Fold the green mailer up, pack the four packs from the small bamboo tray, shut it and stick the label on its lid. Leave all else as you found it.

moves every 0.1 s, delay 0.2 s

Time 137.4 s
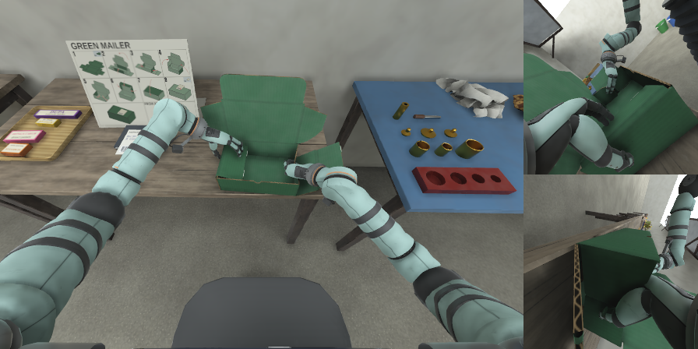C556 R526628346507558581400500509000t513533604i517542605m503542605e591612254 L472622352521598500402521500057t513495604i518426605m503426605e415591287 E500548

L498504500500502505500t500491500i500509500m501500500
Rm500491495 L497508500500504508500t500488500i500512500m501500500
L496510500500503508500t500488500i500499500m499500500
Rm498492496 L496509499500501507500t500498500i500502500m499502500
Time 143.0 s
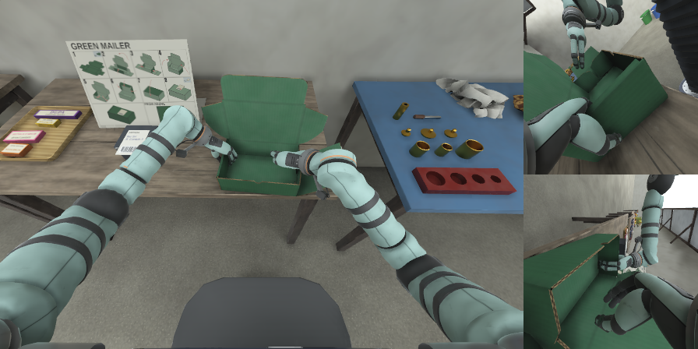C556 R515612341503570571401491514022t513522604i518556606m504557606e583612262 L468633352504600500400504504004t513467603i516451605m503449603e417591288 E500548

R464495492485503511500e470500510
R464495492485503511500e479495515
R464496493486503511500e489490519 Lt502482492i500513495m500505499
R466497494486503510500e493487521
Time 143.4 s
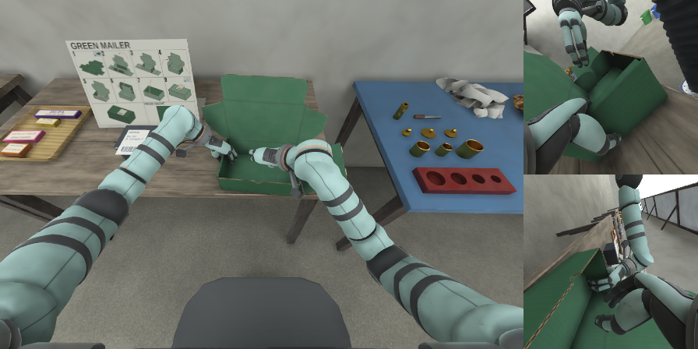C556 R498611337495584553405480523022t513522604i518556606m504557606e568613266 L468633352504600500400504504004t513466603i516450605m503449603e417591288 E500548

R469498495486503511500e495486520
R472500497486504511500e497487518
R474502498485504511500e498486518
R475503499486503511500e498486517
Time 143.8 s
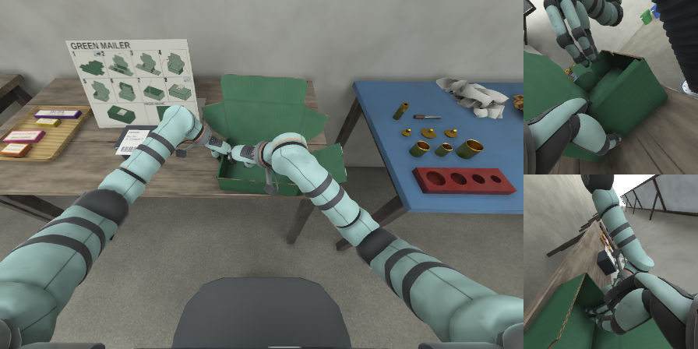C556 R482611334482592534410471533022t513522604i518556606m504557606e564608275 L468633352504600500400504504004t512467603i516451605m503449604e417591288 E500548

R483502500490502508500e498491511
R494500499e499496505
hold
R501498499
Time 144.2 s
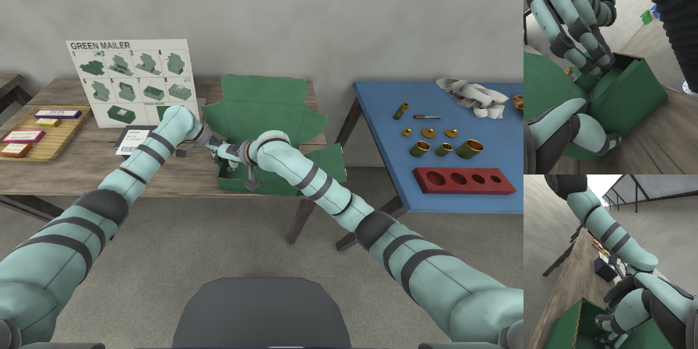C556 R471612334471594516417466544022t513522604i518556606m504557606e563603281 L468633352504600500400504504004t512467603i516451605m503449604e417591288 E500548

hold
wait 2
R500499500
hold
hold
